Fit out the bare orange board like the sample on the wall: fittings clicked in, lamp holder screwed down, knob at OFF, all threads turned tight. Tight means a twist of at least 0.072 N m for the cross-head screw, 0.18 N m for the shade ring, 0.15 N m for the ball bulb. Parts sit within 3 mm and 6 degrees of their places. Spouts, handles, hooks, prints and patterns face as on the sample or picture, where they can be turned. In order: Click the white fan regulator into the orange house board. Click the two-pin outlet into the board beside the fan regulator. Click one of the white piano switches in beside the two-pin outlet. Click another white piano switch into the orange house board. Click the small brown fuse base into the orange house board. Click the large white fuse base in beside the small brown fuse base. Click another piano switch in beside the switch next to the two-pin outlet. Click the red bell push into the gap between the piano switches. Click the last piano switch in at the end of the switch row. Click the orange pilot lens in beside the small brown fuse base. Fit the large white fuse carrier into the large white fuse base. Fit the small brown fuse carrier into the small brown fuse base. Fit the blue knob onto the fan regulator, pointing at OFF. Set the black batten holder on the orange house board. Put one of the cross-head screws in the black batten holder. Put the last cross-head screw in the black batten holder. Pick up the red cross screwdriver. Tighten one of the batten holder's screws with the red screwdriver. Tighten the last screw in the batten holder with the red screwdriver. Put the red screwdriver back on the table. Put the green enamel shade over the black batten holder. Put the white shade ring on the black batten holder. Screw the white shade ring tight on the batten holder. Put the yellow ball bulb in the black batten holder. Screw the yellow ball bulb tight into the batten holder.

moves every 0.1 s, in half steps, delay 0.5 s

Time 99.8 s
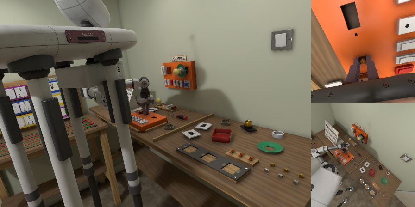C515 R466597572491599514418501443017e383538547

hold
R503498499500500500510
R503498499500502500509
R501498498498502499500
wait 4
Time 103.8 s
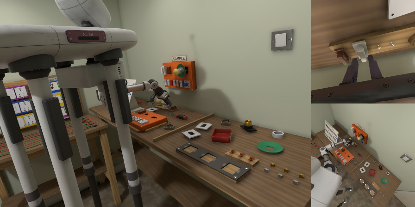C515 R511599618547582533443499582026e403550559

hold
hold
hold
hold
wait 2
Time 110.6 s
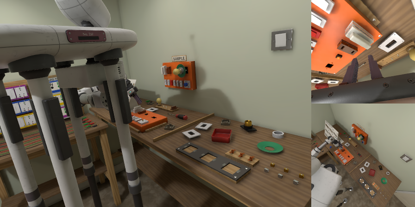C515 R459582594543590490523500597026e371545537

R562512513525612507500e580460541
R571514517528610501500e570460530
R580514521530610495500
R600518525531608487500
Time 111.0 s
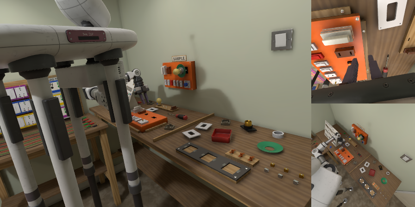C515 R470584594515596474587500549026e391541553

R616518530529602482500
R627518534529582478500
R626516536526558474500
R598512531518532477500
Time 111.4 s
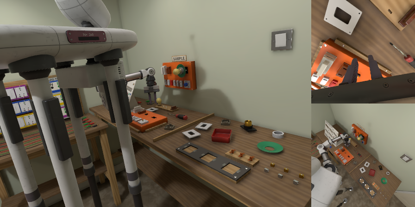C515 R482586597498599487598500480026e404535559

R563508520511512485500
R530506511
R509504504502500496500
hold
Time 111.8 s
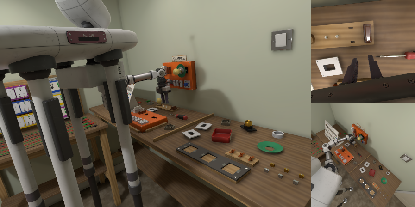C515 R510590604511599510561501421026e420539565

hold
hold
R499514502
R498528504
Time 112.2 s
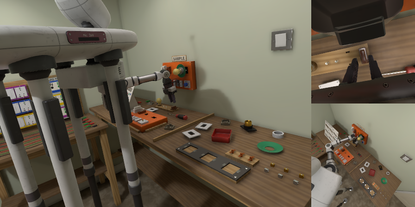C515 R519591607518598513557501418026e425541566

R499542502500498500500
R500544500
R500536500
R500524500
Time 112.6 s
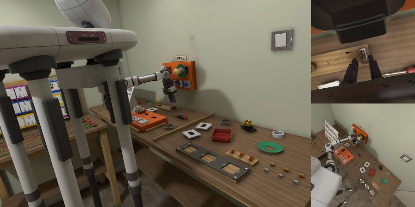C515 R519592607519597513557501418026e424541566

R500512500
hold
hold
R500498500500500500474
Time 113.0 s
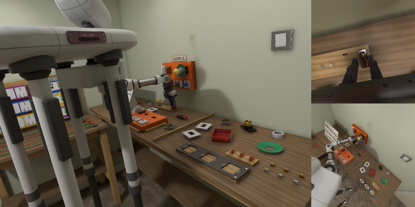C515 R518600608518597514557501418026e424545566

hold
R500500500
hold
hold
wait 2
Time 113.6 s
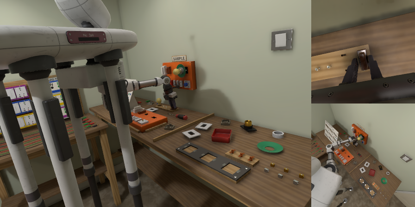C515 R518602608518597514557501418026e424546565

hold
R498472499
R489442495
R457420479500490500500
R421420466500474500500e423464482
R396436458498444499500
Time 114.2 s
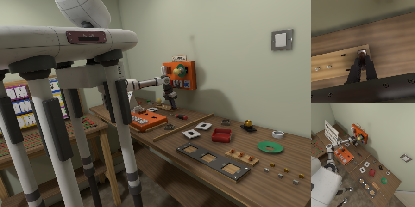C515 R518602608518597514557501418013e424546566

R387458458498414499500
R394478463499396502500
R407486469499388502500
R420492474497386501500e468478482
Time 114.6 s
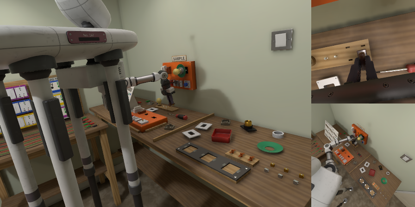C515 R512590605518597515562501421013e420541565

R427494478498386499500e478484486
R432496480500384500500e482490490
R437498480500386500500e489478491
R443500480500386500500e492458488
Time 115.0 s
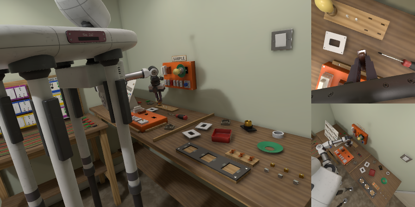C515 R490582596506597523596500472013e402534559

R448500480499386502500e492460488
R452502480500386500500e489478489
R456504481500386500500
R458508482500386500500
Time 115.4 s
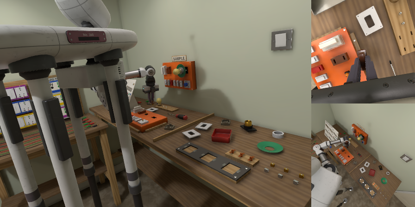C515 R475581592488597520585499553013e396530555

R462514482500390500500
R473522486500412500500
R484526491500440500500
R495520496500468500500
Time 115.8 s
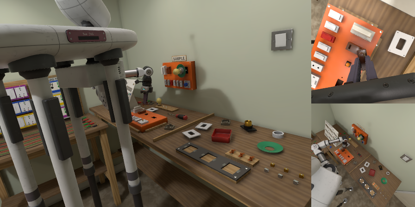C515 R465581587478597505519499598013e394523553

R498512499
hold
hold
hold
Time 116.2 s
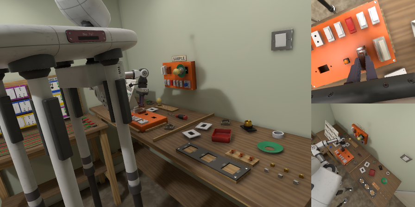C515 R458584584480597489450499587013e389523550

R500502500
R500504500
R502510501
R502512501
R500510500
hold
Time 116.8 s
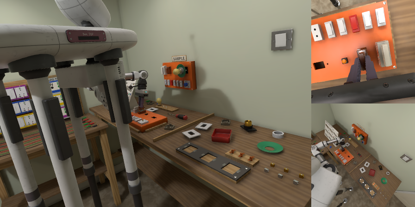C515 R457587584481597488443499582013e388525550

hold
R500512500
R500520500
R500526500
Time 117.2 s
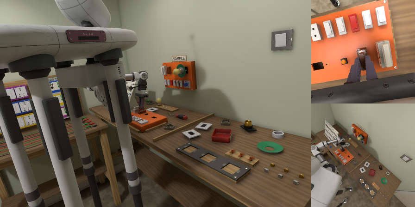C515 R457588584481597488443499582013e388526550

R498528499
R498522499
hold
hold
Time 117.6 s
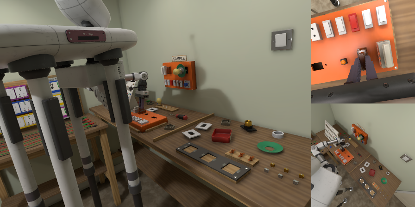C515 R457589584481597488443499582013e388526550

R500514500
R500508500
R500504500
R500500500
R500498500
hold
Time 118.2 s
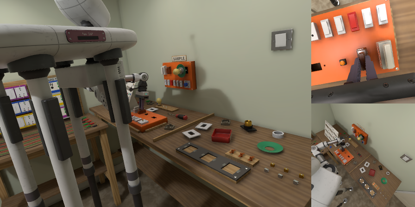C515 R457591584481597488443499582013e388527550

hold
R500498500500500500510
hold
hold
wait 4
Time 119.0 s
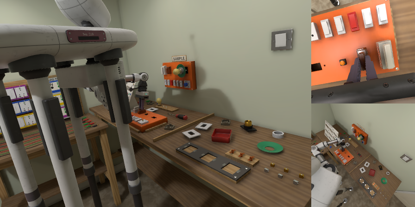C515 R457591584481597488443499582013e388527550

hold
R500476504500512500500
R502454512499528502518
R505456528498560504500
R509474545498590504500e531462509
R511486557500608504500e528462505
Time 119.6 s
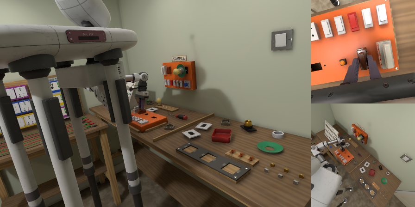C515 R457590584481597488443499582023e388526550

R512488559502612505500e519482506
R515492563501610507500
R517494566502610505500
R522496570505612504500
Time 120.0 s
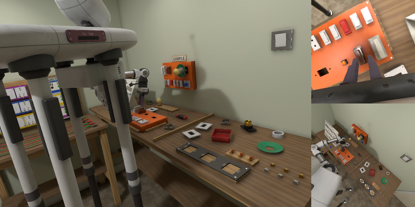C515 R458583588477597493471500596031e390523551

R524496576507612505500
R528496582507610505500
R533498586507610503500
R537500596509606499500
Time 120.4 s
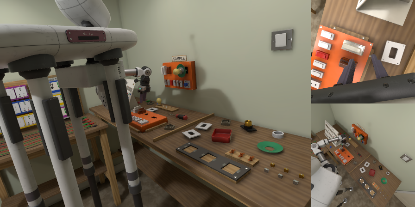C515 R461581601475596514549500587041e395518552

R544502606510600498500
R550504617512584497500
R554510623512564497500
R558516625510532496500
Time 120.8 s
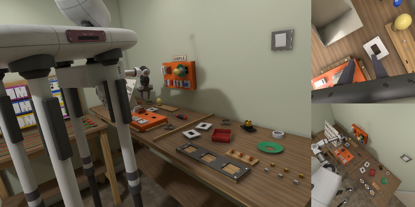C515 R466580617491594532597500525041e394521552

R559526623509500495500
R555544610509472495500
R547560594508456497500
R531560559507462499500
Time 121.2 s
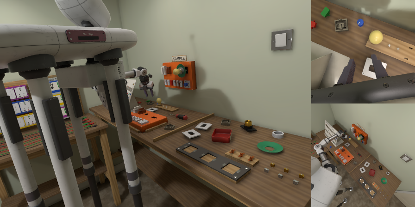C515 R476580644518591537590501456041e402531559

R514546528504476500500
R503528508503488499500
R499514502
R500506500500498500500
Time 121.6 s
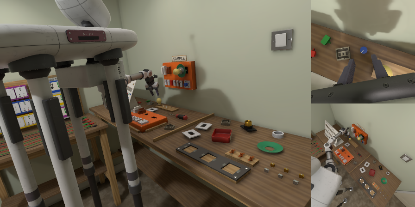C515 R486587665517589542593500463041e422536565

hold
hold
hold
R500512500
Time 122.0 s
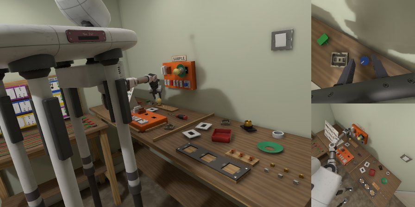C515 R489595670511588546597500477041e435541567

R500528500
R501542498
R501544498
R500534500
R500522500
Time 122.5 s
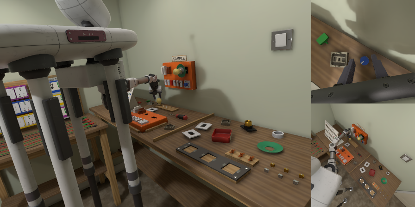C515 R489596670510588546598500478041e436541567

R498512499
hold
hold
R500500500500500500473
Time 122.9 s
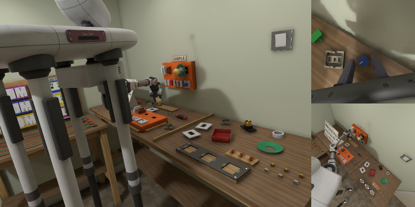C515 R489603670510588546598500478041e436545567

hold
hold
hold
hold
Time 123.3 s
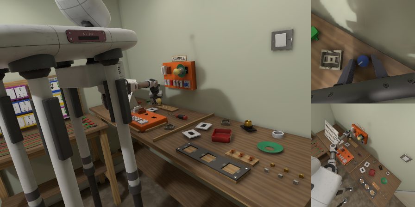C515 R489606670510588546598500478041e436547566

hold
hold
hold
R501470498
R499436493
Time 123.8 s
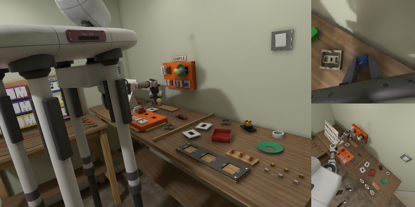C515 R489606670510588546598500478025e436547567

R487406470500502500500
R473400441500500500500
R464416406500494500500e382442476
R459444382498484499500e383452468
R458468369498472499500e398456463
R458482363498460499500e420456464
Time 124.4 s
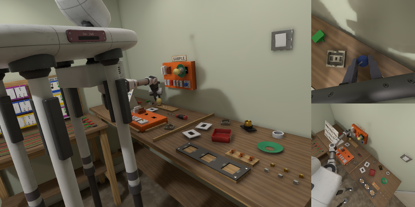C515 R488595668510588547598500478025e431540566

R460492359497446501500e444456468
R461496357497434501500e466464477
R461500357498420499500e488468486
R463502356498408499500
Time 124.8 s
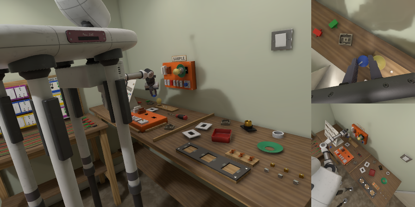C515 R480581645505587548599500489025e407529560

R464504354497398501500
R468504356497390501500e530472506
R472504362498384499500e532466503
R476504368498384499500e521480502
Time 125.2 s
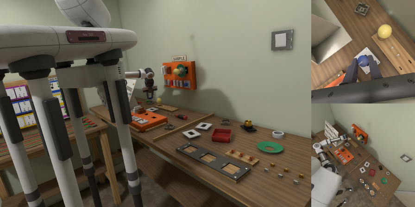C515 R473580619487587547597500526025e399522555

R481506377497384501500
R487506383497384501500
R491506388498382499500
R493506393498382499500
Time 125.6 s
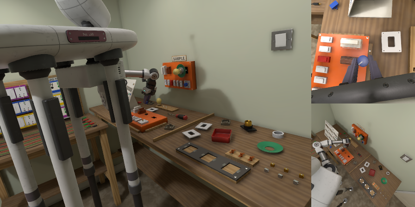C515 R466581589460588526553499585025e402517555

R497506399498382499500
R500508404498382499500e421510456
R503512410498382499500e414504442
R504516419498386499500e412498430
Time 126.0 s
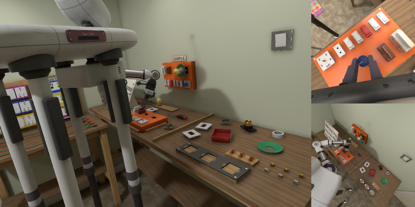C515 R463582561456589484463499593025e401514554

R504520439498410499500e430492435
R504522460499438497500e451498451
R503518482498468499500e475504476
R502512496500488500500
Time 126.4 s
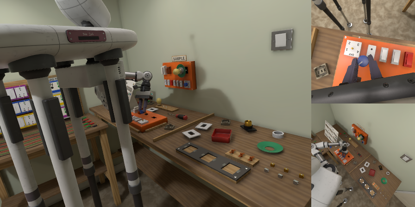C515 R462584543479589459410499544025e391514548

hold
hold
hold
R500502500
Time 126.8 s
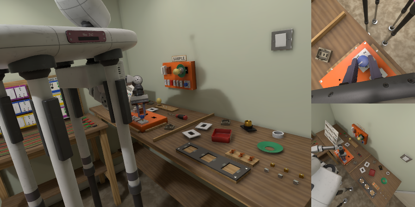C515 R462589532506589454401500488025e376513536

R501506498
R501510498
R500512500
R500510500
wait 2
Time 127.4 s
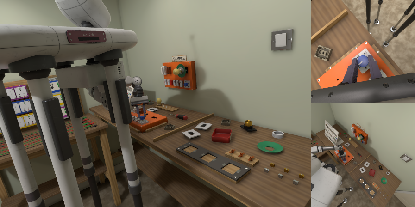C515 R463590532506589455401500486025e375514535

hold
R500506500
R500514500
R501520498
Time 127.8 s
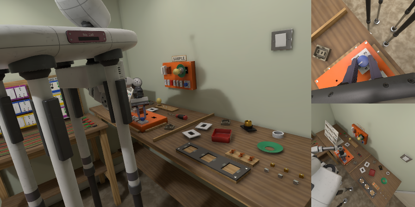C515 R463592532507589455401500486025e375515535

R502522496
R500524496
hold
R500522496500502500500
hold
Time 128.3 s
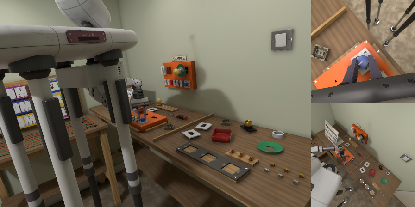C515 R463593532506589454401500486025e376516536

hold
R502514496502500501500
R501506498
R501502498
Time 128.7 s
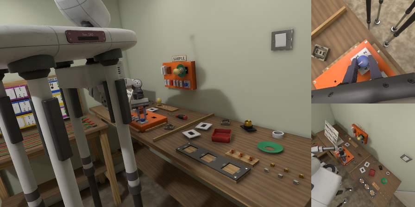C515 R463594532507589454401500486025e376516536

R501500498
R501498498
hold
hold
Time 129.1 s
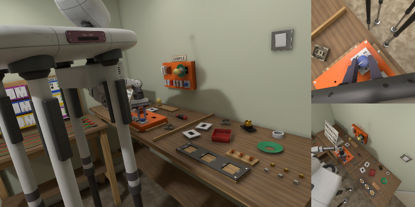C515 R463594532507588454401500486025e376516536

R501498498500500500510
hold
hold
hold
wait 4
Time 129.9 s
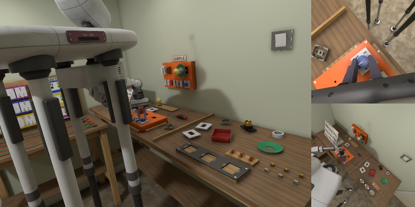C515 R463594532507589454401500486025e375516536

R508476497502498501500
R525454491503496499513e510484502
R566458478506492501500e532502533
R606474465510486502500e571498563
R626486458512484503500e601502580
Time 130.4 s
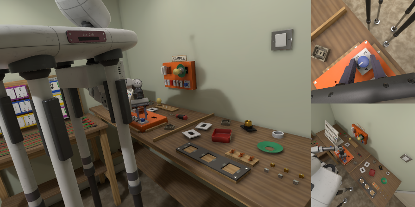C515 R463593532507589454401500486035e376516536

R630492455512484503500e621494578
R633496454512484503500e637504576
R633498454512484503500e647498563
R632500456512484503500e657494545
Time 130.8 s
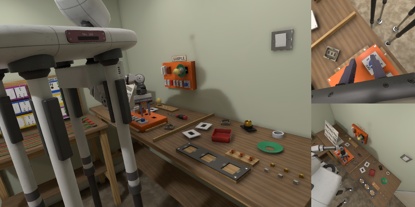C515 R472586528508590458402501482036e378514538

R632500456514486504500e662498532
R632500456514486504500e664492513
R632502456512486503500e663480491
R631502458512488503500e657476473
